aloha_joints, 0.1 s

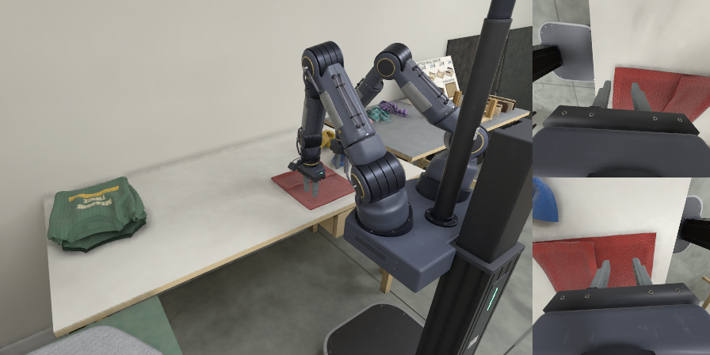R joints -38 61 -39 95 24 43 85, 471 -90 895, -8 3 -100, -100 -1 8, 41. L joints -18 43 -14 116 -18 25 114, 401 137 897, 0 -6 -100, 100 0 0, 37. Torso joints 592. Base. Camera -430 847 1589, 74 -45 -50, -54 -84 -3
[-0.314, 0.750, -0.237, 2.030, -0.310, 0.436, 1.992, 0.34, -0.668, 1.058, -0.673, 1.658, 0.423, 0.757, 1.484, 0.37, 0.592, 0.000, 0.000, 0.000]

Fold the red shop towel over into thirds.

[-0.314, 0.750, -0.237, 2.030, -0.310, 0.436, 1.993, 0.34, -0.681, 0.994, -0.660, 1.802, 0.438, 0.635, 1.442, 0.34, 0.592, 0.000, 0.000, 0.000]
